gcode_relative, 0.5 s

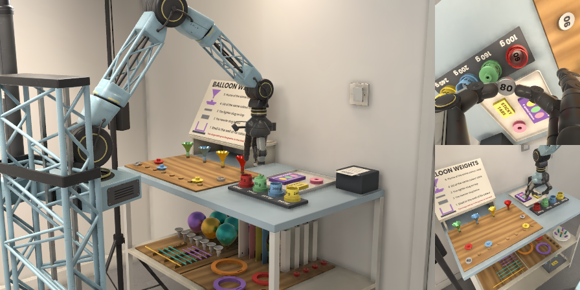R 650 -270 112, 0 0 -100, 75 67 0, 27, tips 0 -28 159, 30 98 175, 0 22 161, -30 95 176. Camera -1037 -1296 584, 79 57 -20, 58 -81 -1

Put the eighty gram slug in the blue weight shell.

G91 G1 X-40.6 Y-85.1 Z-15.8 A0.1 B-0.3 C-16.6 S11.8
